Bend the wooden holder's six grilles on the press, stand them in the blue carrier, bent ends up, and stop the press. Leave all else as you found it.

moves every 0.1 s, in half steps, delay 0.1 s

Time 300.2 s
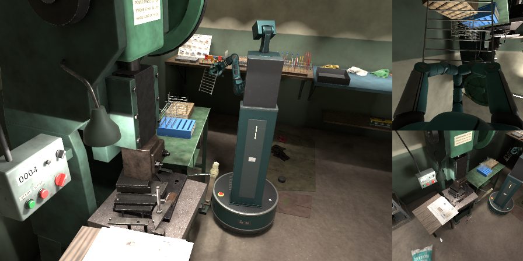C528 R533665799428531438545452424000t500493636i507504636m492505636e593692783

B469500500
B464500500
B460500501
B456500501
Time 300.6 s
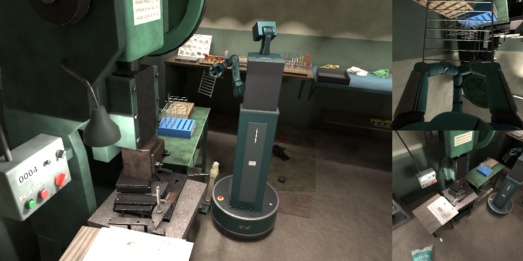C528 R531665788428531438545452424000t500493636i507504636m492505636e591692770

B451500501
B446500500
B442500500
B439500500
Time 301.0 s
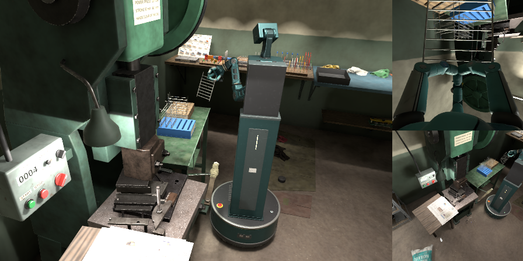C528 R528665765428531438545452425000t500493636i507504636m492505636e588692750

B437500501
B434500501
B431500501
B429500501
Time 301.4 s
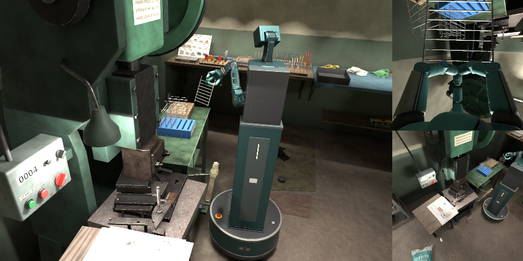C528 R524664737428531438545453425000t500493636i507504636m492505636e584692722

B428500501
B427500500
B427500500
B427500501
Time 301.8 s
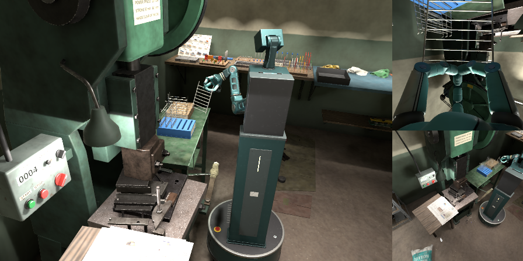C528 R519664705428531437545453425000t500493636i507504636m492505636e579692691

B426500501
B427500501
B428500500
B430500500
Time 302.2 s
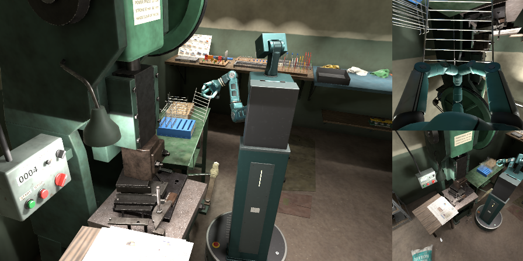C528 R514664673428531437546453425000t500493636i507504636m492505636e575692659

B432500501
B435500501
B438500501
B441500500
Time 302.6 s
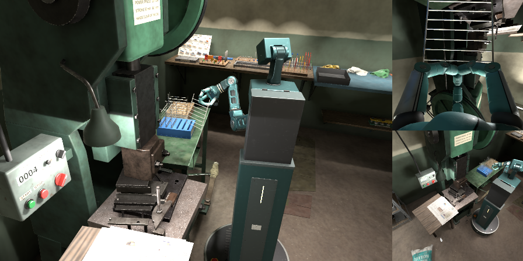C528 R510664644429531437546453425000t500493636i507504636m492505636e571692629

B444500500
B448500500
B453500501
B457500501
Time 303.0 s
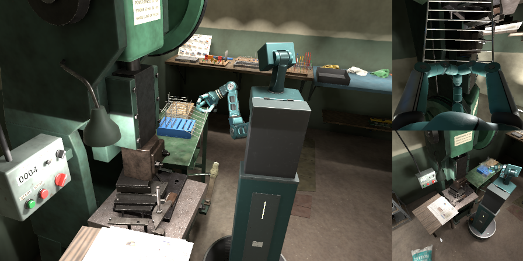C528 R507664619429531437546453425000t500493636i507504636m492505636e567692605

B462500501
B467500500
B472500500
B477500500
